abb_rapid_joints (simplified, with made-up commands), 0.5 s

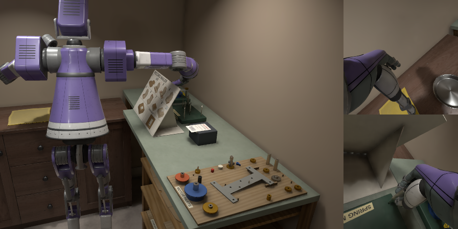R joints 108 88 -122 65 148 -62 -97, 354 -546 96, 4 4 -100, 64 77 5, 7, tips 15 36 124, 24 59 125, 6 56 125, -10 43 56. L joints 69 43 -41 117 44 -99 48, 496 175 245, 0 0 -100, -100 0 0, 96, tips 15 12 123, 21 -106 124, 4 -106 125, -13 -107 122. Torso joints 512. Base. Camera -1366 -203 725, 90 -18 -39, -18 -98 4
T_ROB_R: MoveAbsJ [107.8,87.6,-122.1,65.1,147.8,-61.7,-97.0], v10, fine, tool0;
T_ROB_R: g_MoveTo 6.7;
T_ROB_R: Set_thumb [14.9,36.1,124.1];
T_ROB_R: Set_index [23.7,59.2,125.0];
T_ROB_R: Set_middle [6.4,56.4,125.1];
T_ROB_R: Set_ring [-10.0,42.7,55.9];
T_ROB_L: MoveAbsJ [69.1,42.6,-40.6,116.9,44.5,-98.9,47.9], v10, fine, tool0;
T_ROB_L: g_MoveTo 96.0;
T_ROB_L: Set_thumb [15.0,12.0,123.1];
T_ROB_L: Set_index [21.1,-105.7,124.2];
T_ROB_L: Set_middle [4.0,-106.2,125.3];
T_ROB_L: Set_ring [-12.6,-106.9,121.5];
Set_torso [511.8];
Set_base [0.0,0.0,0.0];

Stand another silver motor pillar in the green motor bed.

T_ROB_R: MoveAbsJ [100.8,83.8,-123.9,61.3,156.9,-58.6,-104.5], v80, fine, tool0;
T_ROB_R: g_MoveTo 0.0;
T_ROB_R: Set_thumb [17.1,48.5,120.0];
T_ROB_R: Set_index [22.0,50.4,121.8];
T_ROB_R: Set_middle [6.3,52.0,123.3];
T_ROB_R: Set_ring [-10.0,42.3,56.0];
Set_base [-0.2,0.0,0.0];
